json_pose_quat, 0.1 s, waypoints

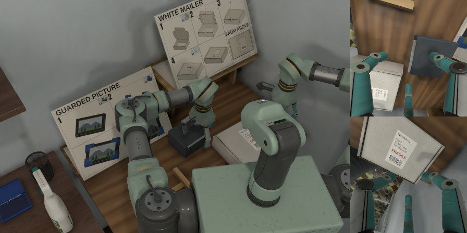R 516 -273 1052, 0 0 -100, 44 -90 0, 65, tips 0 -40 147, 35 20 147, -35 20 146. L 527 15 980, 0 0 -100, 33 94 0, 100, tips 0 58 147, 50 -29 147, -50 -29 147. Base. Camera -323 228 2056, 66 -9 -75, -14 -99 0
{"right": {"position": [0.516, -0.273, 1.052], "rotation": [0.001, 0.974, 0.228, 0.002], "gripper": 0.065, "thumb": [0.000, -0.040, 0.147], "index": [0.035, 0.020, 0.147], "middle": [-0.035, 0.020, 0.146]}, "left": {"position": [0.527, 0.015, 0.980], "rotation": [0.002, 0.167, 0.986, 0.002], "gripper": 0.100, "thumb": [0.000, 0.058, 0.147], "index": [0.050, -0.029, 0.147], "middle": [-0.050, -0.029, 0.147]}, "base": [0.000, 0.000, 0.000]}

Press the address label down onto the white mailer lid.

{"right": {"position": [0.514, -0.277, 1.056], "rotation": [0.002, 0.974, 0.228, 0.000], "gripper": 0.064}, "left": {"position": [0.528, 0.015, 0.979], "gripper": 0.101}}
